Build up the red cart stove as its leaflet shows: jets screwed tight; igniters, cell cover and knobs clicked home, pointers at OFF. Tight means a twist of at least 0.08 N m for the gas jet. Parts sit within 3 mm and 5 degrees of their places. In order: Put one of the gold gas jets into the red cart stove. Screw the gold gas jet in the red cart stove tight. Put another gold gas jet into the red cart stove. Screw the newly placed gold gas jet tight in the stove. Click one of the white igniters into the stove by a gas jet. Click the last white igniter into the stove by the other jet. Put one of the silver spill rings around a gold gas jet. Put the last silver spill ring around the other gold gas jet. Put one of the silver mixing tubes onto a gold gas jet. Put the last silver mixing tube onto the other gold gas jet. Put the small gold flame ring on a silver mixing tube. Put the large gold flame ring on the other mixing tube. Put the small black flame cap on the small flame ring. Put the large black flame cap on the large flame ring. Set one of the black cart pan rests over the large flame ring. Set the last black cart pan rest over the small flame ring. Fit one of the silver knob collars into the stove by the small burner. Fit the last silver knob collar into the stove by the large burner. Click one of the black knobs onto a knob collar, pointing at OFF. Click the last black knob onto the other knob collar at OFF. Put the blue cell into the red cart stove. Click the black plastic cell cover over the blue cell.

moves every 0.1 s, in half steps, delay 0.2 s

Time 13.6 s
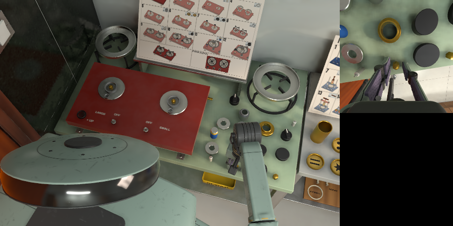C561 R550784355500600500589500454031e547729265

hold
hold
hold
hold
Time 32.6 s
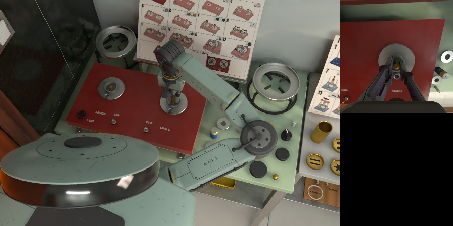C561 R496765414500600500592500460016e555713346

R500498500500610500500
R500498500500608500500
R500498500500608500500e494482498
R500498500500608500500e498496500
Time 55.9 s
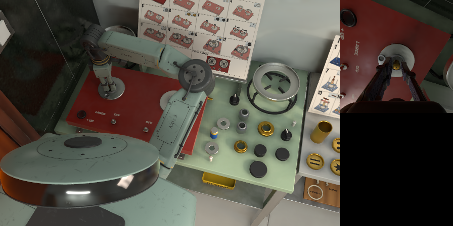C561 R436765431500600500486500599024e516701388

R500500500500396500500
R500500500500396500500
R500500500500396500500
R500502500500396500500e501528508
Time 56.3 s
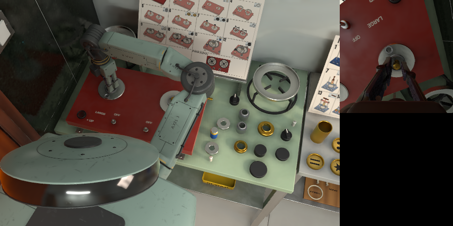C561 R436765431500600500421500561024e516707390

R500500500500398500500
R500500500500394500500
R500500500500394500500
R500500502500394500500
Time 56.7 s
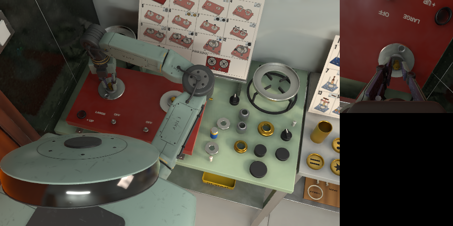C561 R436765431500600500401500488024e517712391

R500500500500398500500
R500500500500396500500
R500500500500396500500
R500502500500398500500
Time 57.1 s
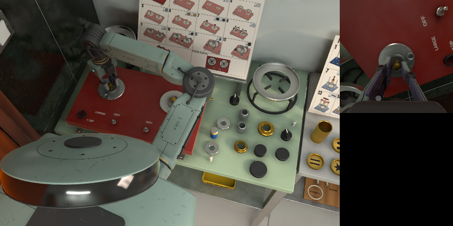C561 R436765431500600500438500421024e517716392

R500502500500396500500e502494498
R500500500500394500500
R500498500500398500500
R500500500500396500500
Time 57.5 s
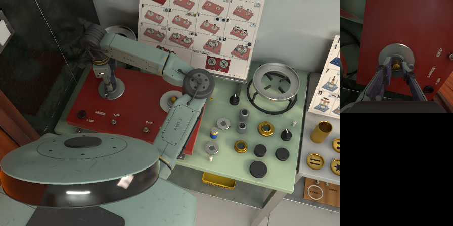C561 R436765431500600500513500401024e517718392

R500500500500396500500e502504500
R500500500500396500500e502484496
R500500500500396500500
R500500500500396500500
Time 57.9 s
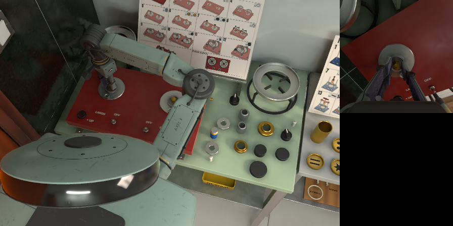C561 R436765431500600500579500438024e517719393

R500500500500398500500
R500500500500404500500
R500500500500440500500
R500500500500478500500
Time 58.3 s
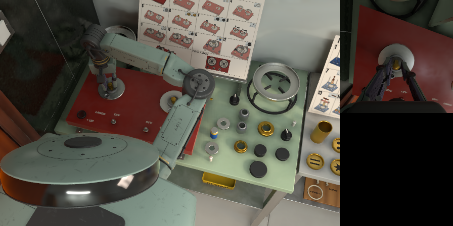C561 R436765431500600500599500512024e517719393

R500500500
R500500500500500500476
hold
hold
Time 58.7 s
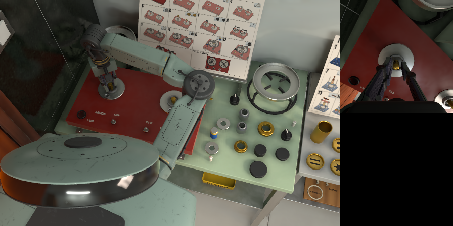C561 R436765431500600500593500538024e517721393

hold
hold
hold
R500500500500508500500
